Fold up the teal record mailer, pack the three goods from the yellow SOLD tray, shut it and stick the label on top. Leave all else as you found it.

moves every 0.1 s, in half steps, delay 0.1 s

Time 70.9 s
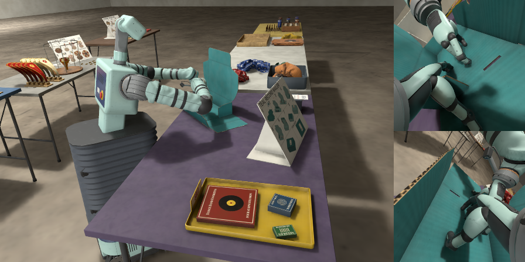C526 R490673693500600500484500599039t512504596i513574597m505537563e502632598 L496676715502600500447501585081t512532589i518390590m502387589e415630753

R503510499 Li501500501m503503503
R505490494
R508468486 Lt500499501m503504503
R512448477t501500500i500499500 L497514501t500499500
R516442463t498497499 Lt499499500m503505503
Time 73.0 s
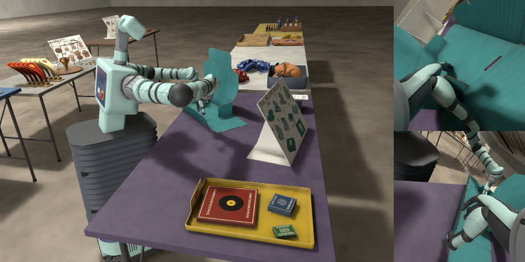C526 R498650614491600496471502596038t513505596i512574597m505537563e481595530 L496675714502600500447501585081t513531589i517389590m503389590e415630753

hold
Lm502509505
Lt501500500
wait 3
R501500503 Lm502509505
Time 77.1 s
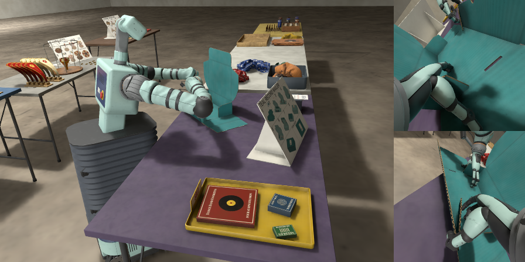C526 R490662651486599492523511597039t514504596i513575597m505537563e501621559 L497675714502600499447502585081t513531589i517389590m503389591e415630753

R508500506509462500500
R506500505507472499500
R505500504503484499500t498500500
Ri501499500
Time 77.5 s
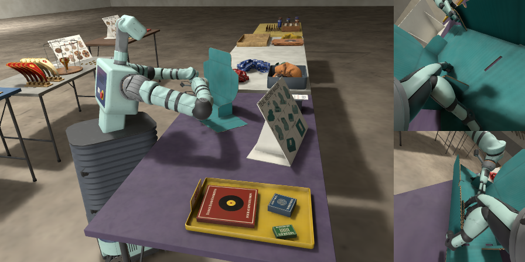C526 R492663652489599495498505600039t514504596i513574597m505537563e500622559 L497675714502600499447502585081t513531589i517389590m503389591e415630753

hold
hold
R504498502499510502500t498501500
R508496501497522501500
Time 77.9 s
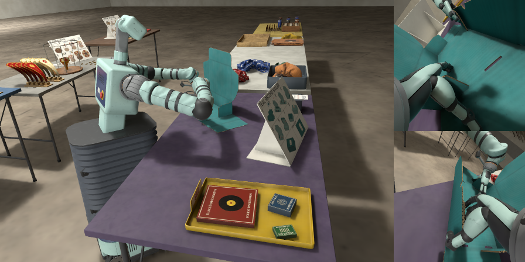C526 R493662652489599494500506600039t513504596i513574597m505537563e500622559 L497675714502600499447502585081t513531589i517389590m503389591e415630753

R510496502494534499500i500499499
R511496500494542499500
R513496501494544499500 Lm502511505
R513496499491544500500
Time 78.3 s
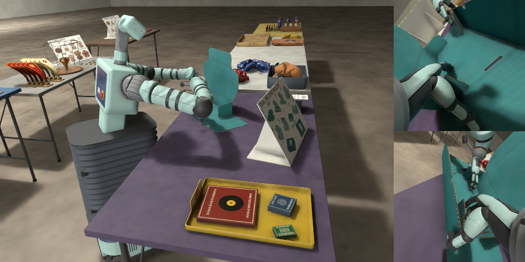C526 R495662652488599494525509596038t512505596i513573596m505537563e501620559 L497675714502600499447502585081t513531589i517389590m503389591e415630753

R512496497492546499500t500500499
R512496492495546498500
R514494482495544498500i499501501
R517492472495540498500
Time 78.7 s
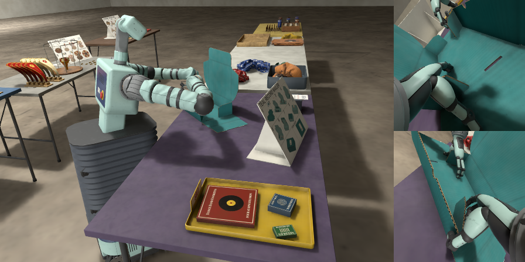C526 R498662650486599493557514581038t512505595i513573596m505537563e502617561 L497675714502600499447502585081t513531589i517389590m503389590e415630753

R521490459496522498500 Lm502511506
R520490450t500500501
R516484455500494500500
R515474467501490498500
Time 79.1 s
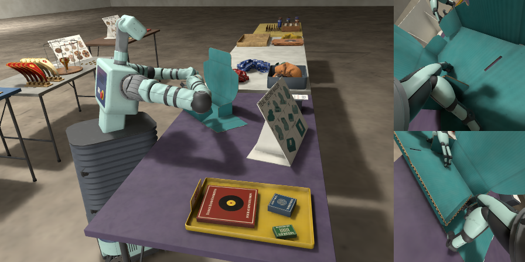C526 R502660641486599493567514573038t512505596i512574597m505537563e500612554 L497675714502600499447502585081t513531589i517389590m503389591e415630753

R513456482502488496500t501500500
R512442488504488495500
R512438492505488494500
R511444496504488495500
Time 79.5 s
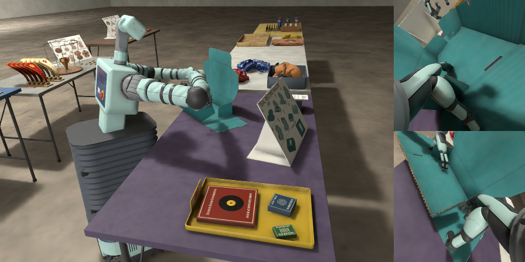C526 R505648636491599496560509580038t513505596i512574597m505537563e496603545 L497675714502600499447502585081t513531589i517389590m503389591e415630753

R507468499 Lm502512506
R502488501501498498500
hold
hold
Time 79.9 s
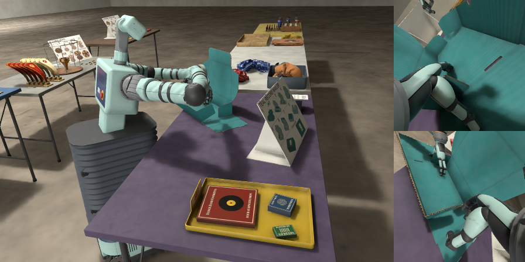C526 R506644636492600497558507581038t513505596i512574597m505537563e495600544 L497675714502600499447502585081t513531589i517389590m503389591e415630753

R511504496501490498500t500503497i501497497
R524508491504478495500t500505495i501495494
R529510489507474494500
R530510487510472493500t500504497i500497497
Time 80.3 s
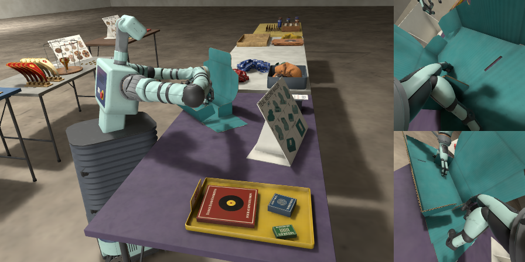C526 R511645634496600499546503589032t513509592i513570592m505537563e492601541 L497675714502600499447502585081t513531589i517389590m503389591e415630753

R533512484510470491500t500507499i500495500m500500499 Lt501499501
R538512484510470491500t500501499i500499500m500499500
R543516482510472491500m500499500 Lt502499501
R550524481512476492500t500498500i500501500m500500501
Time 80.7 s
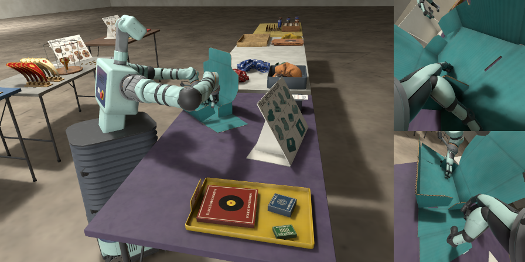C526 R518648631500600506528495596027t513512591i513567591m505536562e489602537 L497675714502600499447502585081t513531589i517389590m503389591e415630753

R559530480516476494500m500501500e495546496
R565538481520478496500
R566544479520480496500
R563548478519482497500
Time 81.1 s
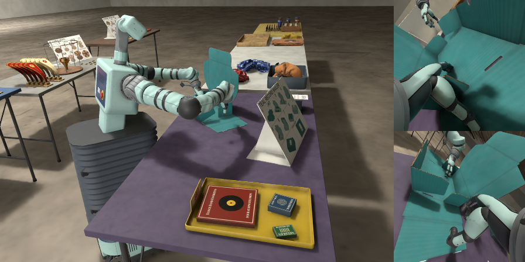C526 R533657626501598521509479597029t513511591i513567591m505537562e488615537 L497675714502600499447502585081t513531589i517389590m503389591e415630753

R551556479516486498500 Lt502499501
R541556481512490497500
R523536488508494497500
R506512496 Lt502499501
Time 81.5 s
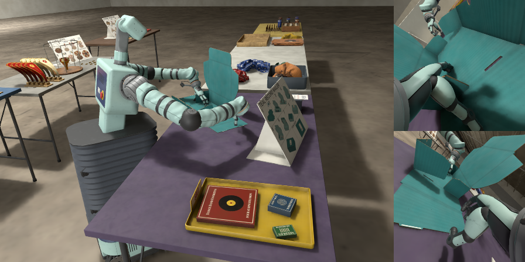C526 R542667622500595531501469595029t513511591i513567591m505537562e488626541 L497675714502600499447502585081t514531589i517389590m504389591e415630753

hold
Lt503499501
hold
hold
R500510504
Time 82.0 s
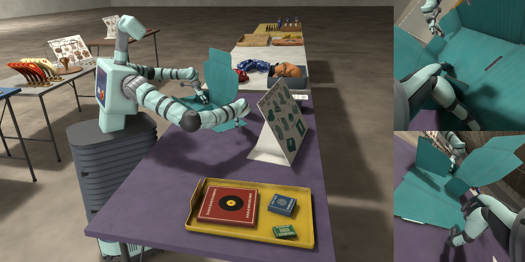C526 R543668621500595531500469595029t513511591i513567591m505537562e488628541 L497675714502600499447502585081t514531589i517389590m504389591e415630753

R500522504498502499500
R500524504
R498518504
R497510507
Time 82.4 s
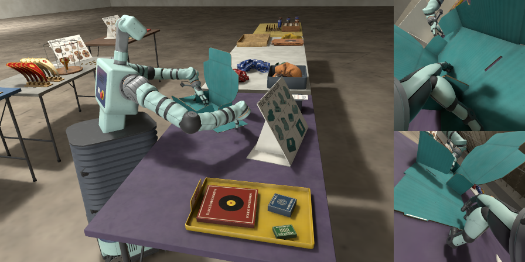C526 R543672622501595531501469595029t513511591i513567591m505537562e488630542 L497675714502600499447502585081t514531589i517389590m504390591e415630753

R495502511 Lm501511505
R492502514
R491500516 Lm502511505
R495494511502500501500
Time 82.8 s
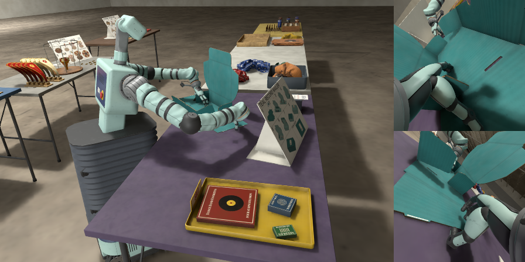C526 R542673624501595531501469595028t512511590i513567591m505537562e488631543 L497675714502600499447502585081t514531589i517389590m503390591e415630753

R498488505
R502488496497500501500t502501500 Lm502510505
R504494491491500500500 Lt501499501
R506508492487500501500
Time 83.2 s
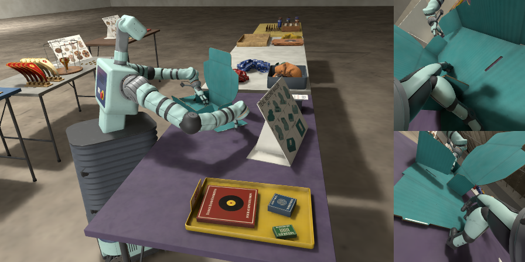C526 R542672623500596529501471596029t513511591i513567591m505537562e489629543 L497675714502600499447502585081t515531589i517389590m503390591e415630753

R504516495487500501500
R498510505491500500500 L496516505502500505500
R492504512t499500500
R491502516
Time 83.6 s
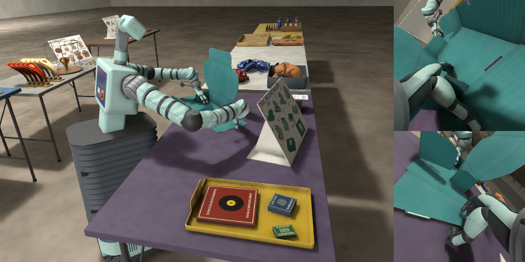C526 R542674623500598522501478598028t513511591i513567591m505537562e490628544 L497675714502600499447502585081t515531589i517389590m503390591e415630753

R491500516503500499500 Lm502510506
R493496510513500499500t500499500
R495490506526500501500
R496482505526500501500
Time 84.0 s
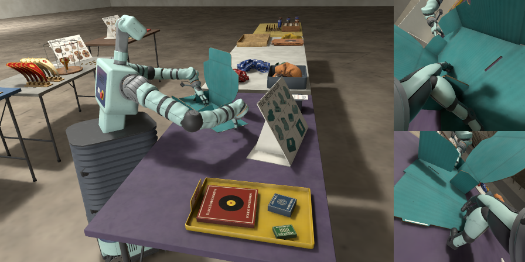C526 R541674624501597525501475597029t511510591i513567591m505537562e489629543 L497675714502600499447502585081t515531589i517389590m504390591e415630753

R496476505522500501500t503501499
R494472508513500499500t503502499
R492466514 Lm501509505
R492464518t503503499e508480497
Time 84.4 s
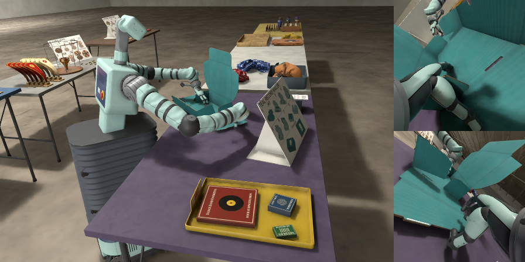C526 R541669625501592540501460592030t511509591i513567591m505537562e487632542 L497675714502600499447502585081t515531589i517389590m504390591e415630753

R491462520
R489460524t503503499
R485456528 Lt500499500m502507505
R482452536t503502499
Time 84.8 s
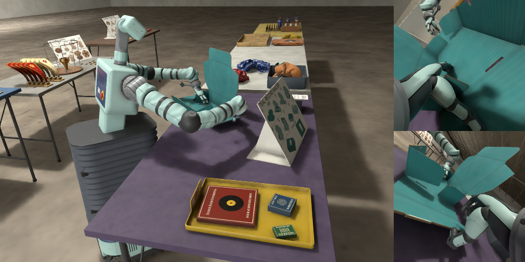C526 R540661628501592540501460592029t512511590i513567591m505537562e488628541 L497675714502600499447502585081t515531589i517389590m503391591e415630753

R479450543
R475448550 Lt501500501m501506505
R471446555t502500500 Lm501506504
R469448560t501499500
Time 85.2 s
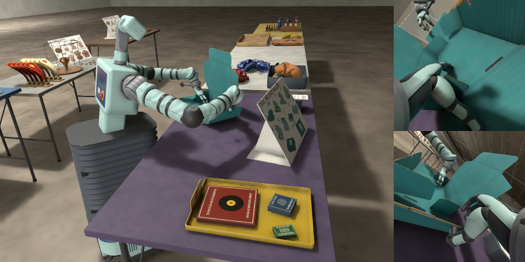C526 R535651636501592540501460592027t514513590i513567591m505537562e491623542 L497675714502600499447502585081t515531588i517389590m504390591e415630754

R466452566
R463460573t500499500 Lt500499500
R461472577500500500500 Lt499499500m501505504
R470488568493500501500t499499500
